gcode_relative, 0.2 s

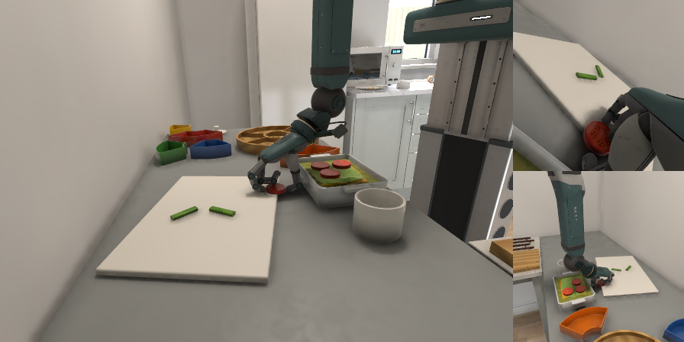R 581 -4 4, 17 14 -98, 96 -25 13, 30, tips 16 15 107, 16 78 107, 6 44 74. Base. Camera 858 515 283, -39 -85 -36, -90 43 -4

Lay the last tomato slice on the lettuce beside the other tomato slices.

G91 G1 X0.0 Y0.0 Z0.0 A0.0 B0.0 C0.0 S26.3
M100 (thumb) 0.1 4.5 -0.9
M100 (index) 0.5 -5.6 0.1
